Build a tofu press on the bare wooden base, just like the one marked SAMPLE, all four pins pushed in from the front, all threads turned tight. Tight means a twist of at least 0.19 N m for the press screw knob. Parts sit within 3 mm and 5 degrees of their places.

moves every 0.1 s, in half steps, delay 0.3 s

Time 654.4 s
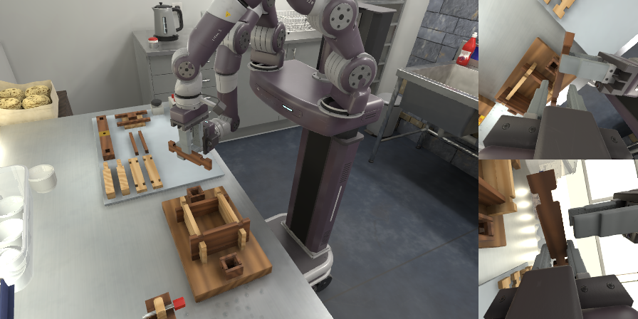C535 R463628430442500418500400500031e498559481 L471620425500600500557500582036e520514434

L499504503498500501500
L495514503499500503500
L495526503
L498532501
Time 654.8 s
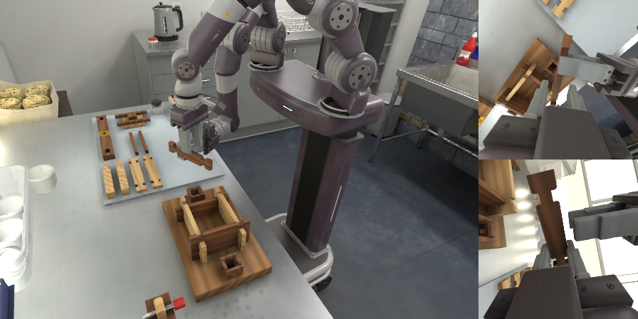C535 R463628430443500418500400500031e498559481 L471620426500600500557500582036e520515434

L501528502
L501520502
L501512502
hold
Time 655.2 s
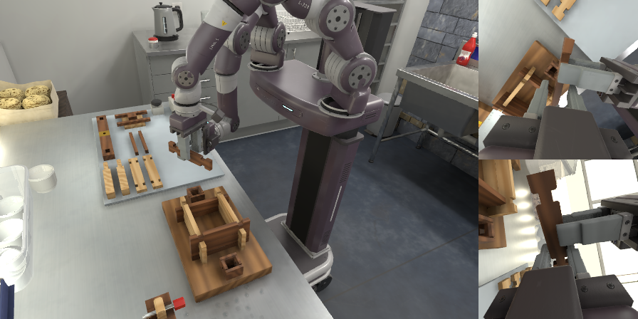C535 R463628430443500418500400500031e498559481 L470627426500600500557500582036e517518434

hold
L503498501499502503464
hold
L503498501500500500500
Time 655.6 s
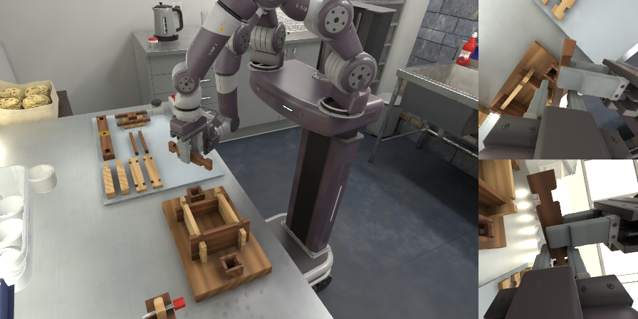C535 R463628430443500418500400500031e498559481 L470629426499600500557500582036e516519434

hold
hold
hold
R503498501498500501511
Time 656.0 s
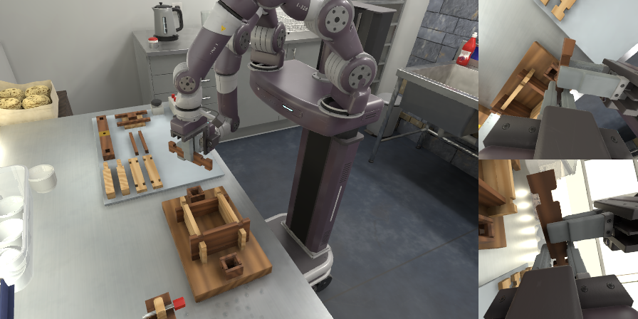C535 R463628430443500418500400500031e498559481 L470629426498600500557501582011e516519434

hold
hold
hold
hold
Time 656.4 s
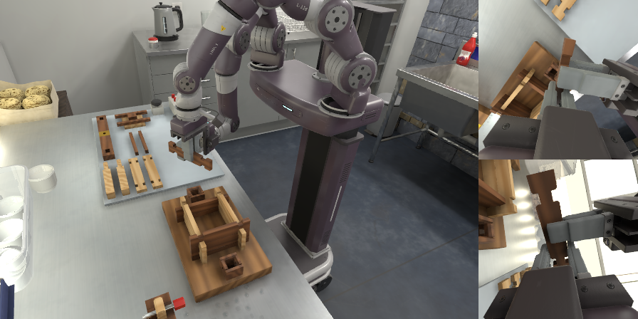C535 R463628430442500418500400500042e498559481 L470629426499600500557501582011e516519434

hold
R503498505
R512498516
R516502530503500498500 L503498501500498500500
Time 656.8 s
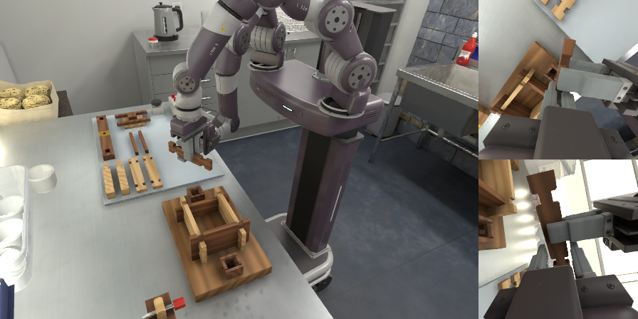C535 R463628430443500418500400500042e498559481 L470629426499600500557501582011e516519434

R498510539515506486500 L505500497500492500500
R477520543527512476500 L508502490500484500500
R462526538533514470500 L511504484500474500500
R456530535535516466500 L512504478500466500500
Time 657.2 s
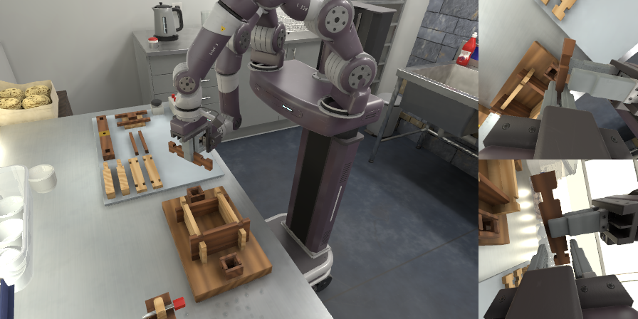C535 R464629436441506419496400495042e498557483 L470629426499600500555501583011e516519434

R453530534536516463500 L515504474500464500500
R453528534536516463500 L515504474500464500500
R454526536536518463500 L513504475500464500500
R457526536535518462500 L513504475498464501500
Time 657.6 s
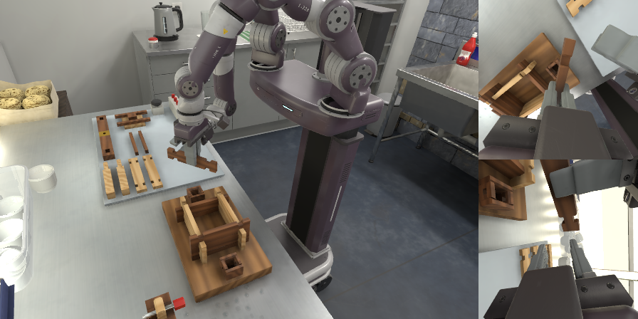C535 R455636444439540432470409472042e494543487 L472630421499600500535500594011e517519431

R459524537532516461500 L516504476497464499500
R461524539531516459500 L516504476499464498500
R461524539531518459500 L514506477500466500500
R461524536530518458500 L514506477500466500500
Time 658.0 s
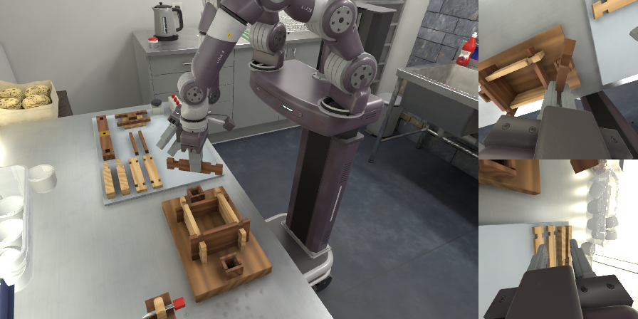C535 R445642451448571453443430457042e489533491 L475631415499600499508501600011e518520428

R462522538530516458500 L516504476500464500500
R462522540530516458500 L516506476500464500500
R463520539527516457500 L514510477500466500500
R467524537526516458500 L511518479500468500500
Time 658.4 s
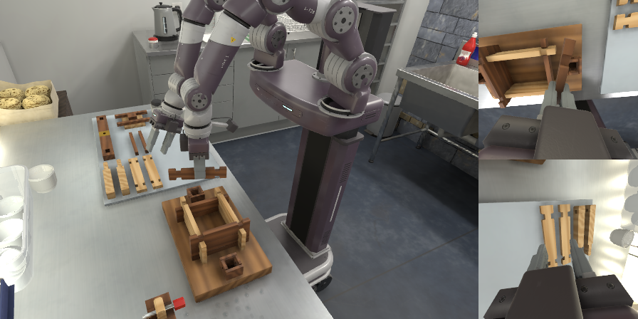C535 R436647459469592477420462453042e480532491 L478633410499600499481500598011e518520424

R476546529520512468500 L508528486500480500500
R487562520515508479500 L506536494500492500500
R495558510507504489500 L504530500
R500542504 L504520502498500501500
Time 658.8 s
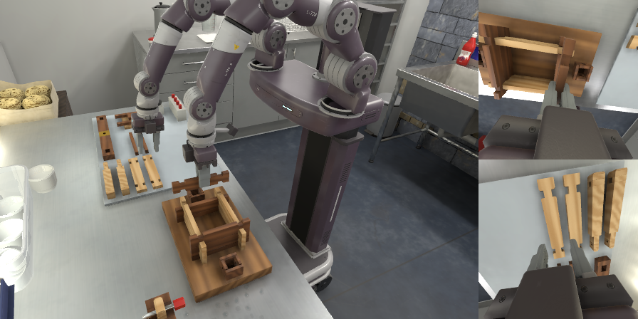C535 R428654466496600497409495458042e469543491 L480637406500600500460500592011e518523421

R504522502 L503508501498500501500
hold
L503498501
hold
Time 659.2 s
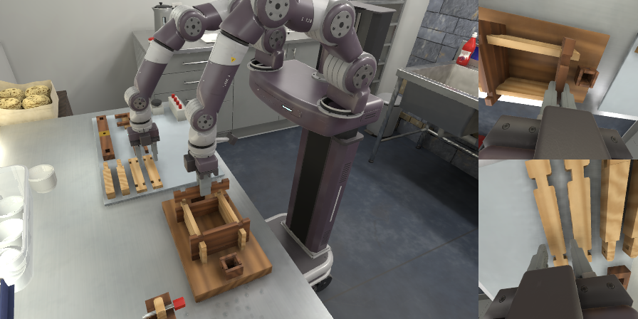C535 R427664467501600500408501460042e465553490 L480643405499600499459501591011e516527420

R503500501 L501500502
R504504502501500502500 L501504502502500499500
R506512501 L501508502
R506518501501498502500 L501514502
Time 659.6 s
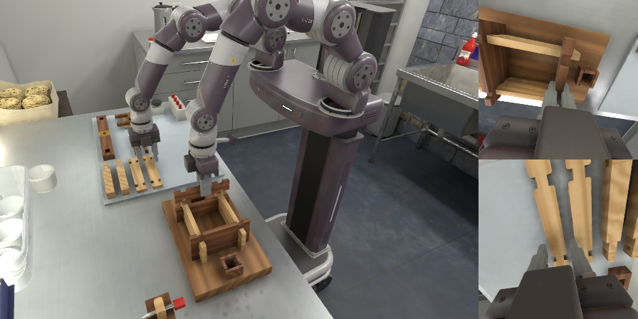C535 R427664467501600500408501460042e465553490 L480643405499600499459501591011e516527420

R504522502 L501516502
R503520501 L501518502
R501514502 L501518502
L503514501
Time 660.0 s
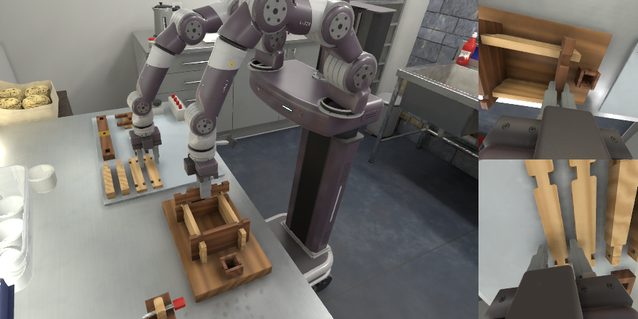C535 R428668467500600501409500459042e465555489 L480646406500600500459500591011e514529420

L503508501
hold
hold
R501502502500500500460
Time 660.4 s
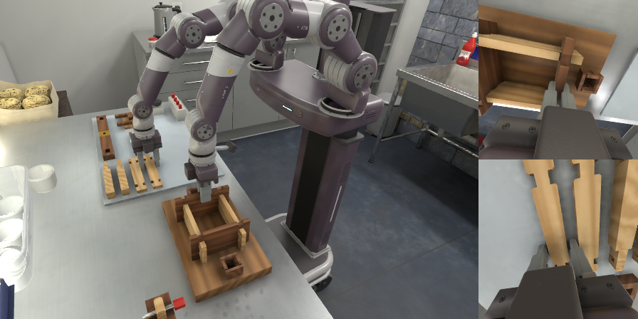C535 R428669467500600501409501459042e465557489 L480649406500600500459500591011e513532419

R501502502500500500460
R501502502501500502469
hold
hold
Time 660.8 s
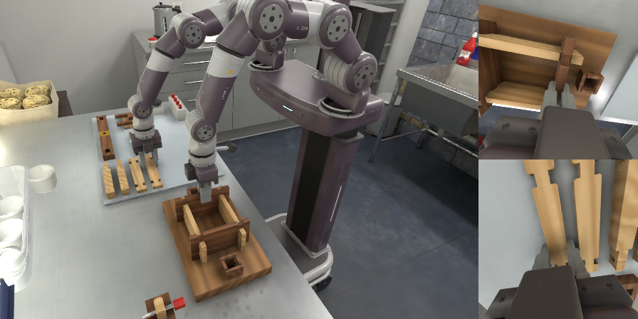C535 R428669467501600501409501459031e465557489 L480649406500600500459500591011e513532419

hold
R501484502 L500500500500500500525
R503464501499500503500
R510444489493496511500
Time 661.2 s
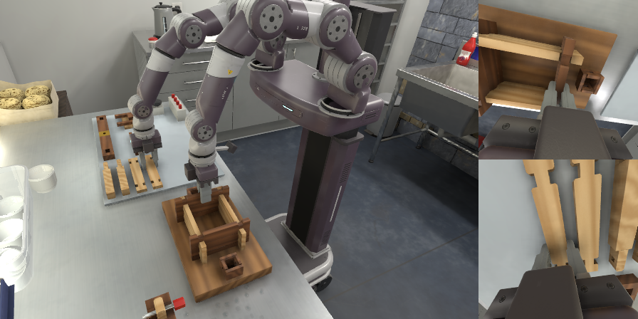C535 R428669467500600501409501459031e465557489 L480649406500600500459500591011e513532419

R520436478485492521500 L503494501
R529446468480488532500 L506480501
R534460460475484539500 L504464502
R537466458472484541500 L501444502500502500500
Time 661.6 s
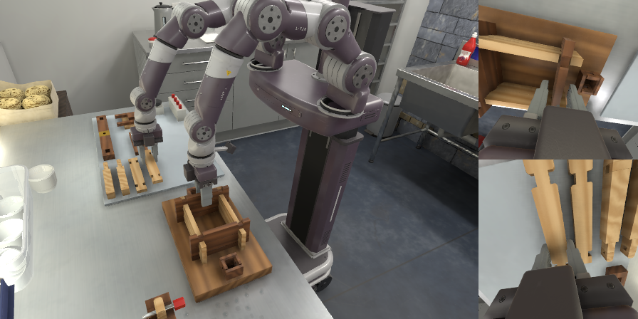C535 R429660465491600495410490457031e469545490 L480649406500600500459500591036e513532419

R537466458470484542500e538474493 L498430504500508500500e511476503
R538466455470482542500 L493430516500522500500e521456518
R537464453469482541500 L491440527500536500500e515462524
R540462454469482541500 L489454531500546500500e508474524
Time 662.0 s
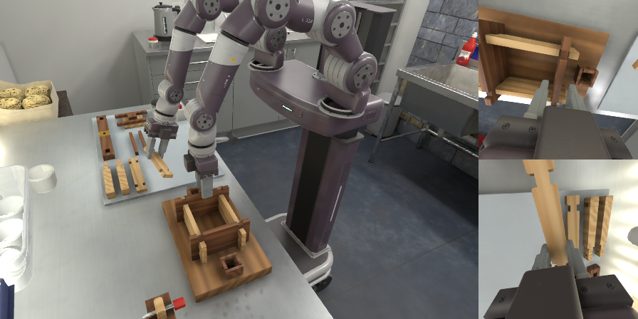C535 R437652457464589473424455453031e480536489 L480638406500600500462500592036e517524421

R541462456467482542500 L487462532502548499500e504482521
R541460456464482541500 L487464532502550499500e504482521
R541460456463482539500 L490468532500548500500
R543460456462482538500 L488474533500548500500
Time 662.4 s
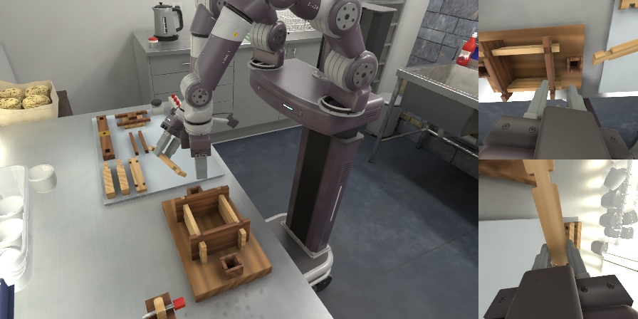C535 R445644447445566449449425458031e487538486 L477627412500600500492500600036e520517426

R546458457462482538500 L488480533500550500500
R546458457461484536500 L487484532500550500500
R546460460462484533500 L487488532500546500500
R539468468468486527500 L493492526500536500500
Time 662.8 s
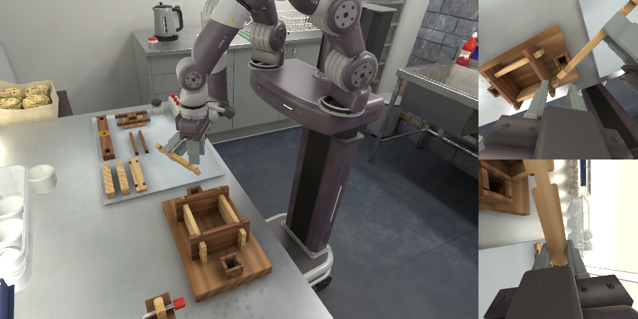C535 R454635438439533428477406476031e492547482 L474622419501600500529500596036e521514431

R529476479475490520500 L496494519501528502500
R517486489486494511500 L497496511503516501500
hold
hold
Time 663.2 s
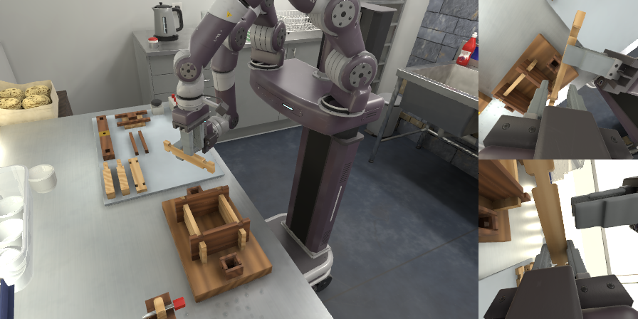C535 R462628431442503419498400498031e496558479 L472620425500600499556501583036e520513434

hold
L499508503498498501500
L496520505
L496528505498498501500
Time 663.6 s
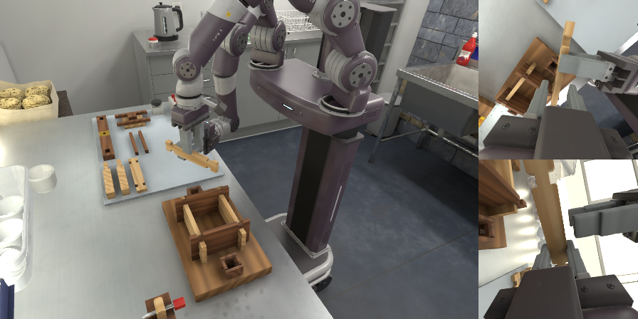C535 R463628431443500418500400500031e496559479 L472620425500600500557500582036e520514434

L498532501
L500526500
L503518501
R503498501
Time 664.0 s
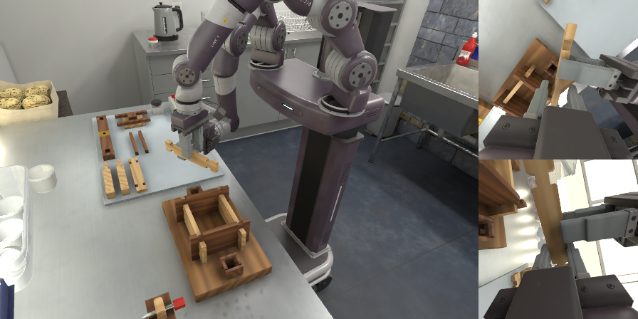C535 R463628431443500418500400500031e496559479 L471626426500600499556501583036e517517434

hold
hold
L501500502500500500464
hold
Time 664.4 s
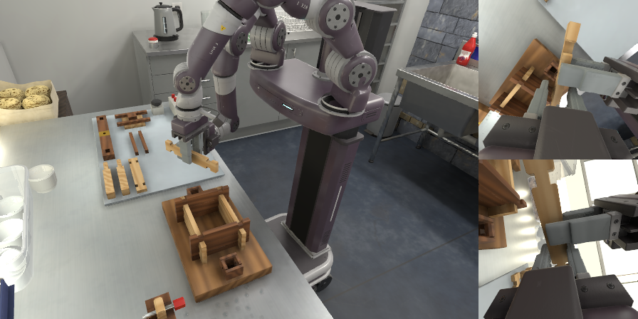C535 R463628431443500418500400500031e496559479 L471628426500600499556501583036e516519434

hold
hold
hold
hold
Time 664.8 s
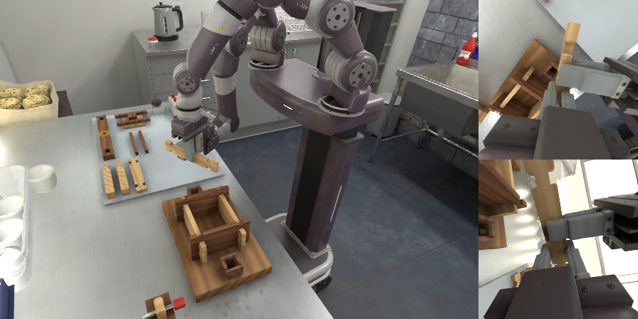C535 R463628431443500418500400500031e496559479 L471629426500600499556501583011e516519434

hold
hold
R503498501500500500511
hold
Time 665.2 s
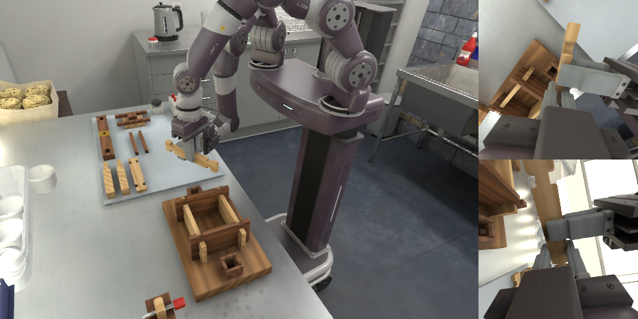C535 R463628431443500418500400500031e496559479 L471629426500600499556501583011e516519434

hold
R501498502
hold
hold
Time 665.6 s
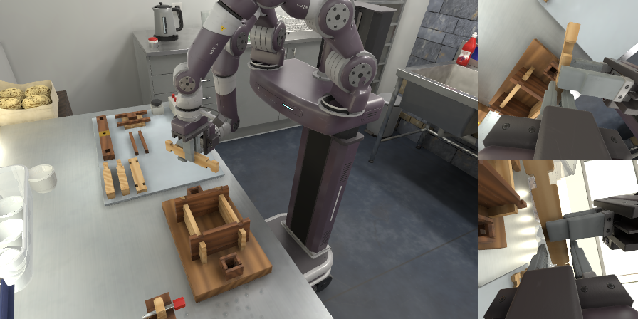C535 R463628431443500418500400500042e496559479 L471629426500600499556501583011e516519434

R507498507
R517498523
R508504532507504496500 L503498493500502500500
R483516537520510483500 L504498483500506500500
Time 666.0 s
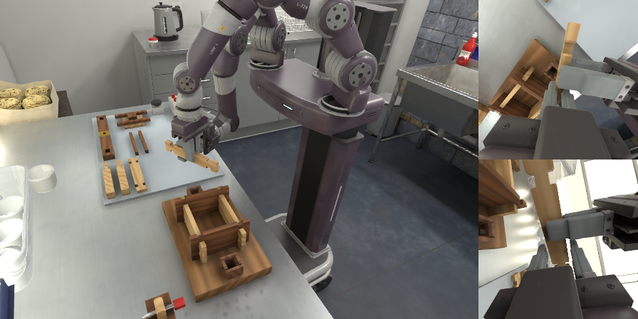C535 R463628431443500418500400500042e496559479 L471629426500600499556501583011e516519434

R459524537531514474500 L504498469500512500500
R446528534535516469500 L506500456500516500500
R441528530535518466500 L507500446500518500500
R441526527536518463500 L506500445498520501500
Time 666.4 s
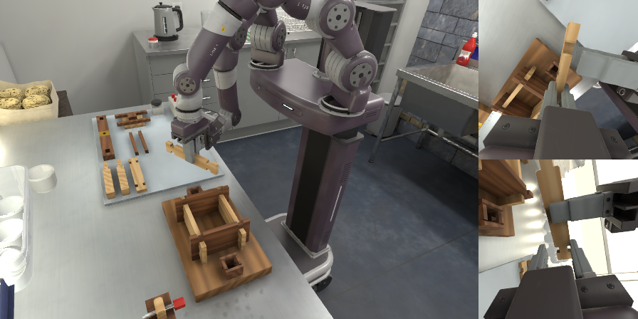C535 R460631439439517423488402487042e494552482 L471629422500600499560500580011e516519432

R443526529535518462500 L507500446498520501500
R445526532533518463500 L507498446498520501500
R446526534532518461500 L507498446500520500500
R447526533533516458500 L507500446500520500500
